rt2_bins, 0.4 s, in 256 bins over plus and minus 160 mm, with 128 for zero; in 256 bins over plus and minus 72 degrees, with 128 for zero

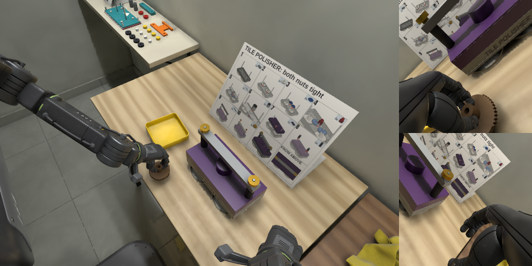R 402 -230 173, 0 0 -100, 96 26 0, 42, tips 13 12 104, 20 67 106, 6 67 105, -8 34 56, -18 33 50. L 349 150 48, 0 1 -100, -100 -3 0, 14, tips 13 -26 104, 20 -51 105, 4 -52 105, -8 -34 53, -17 -33 48. Base. Camera 213 -239 724, 38 49 -79, 80 -60 0

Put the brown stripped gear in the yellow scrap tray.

0 128 128 128 128 128 128 122 128 128 128 128 128 128 128 128 128 128 128 128 128 128 128 128 128 133 128 128 128 255 128 128 128 128 128 128 128 128 128 128 128 126 127 128 127 128 128 128
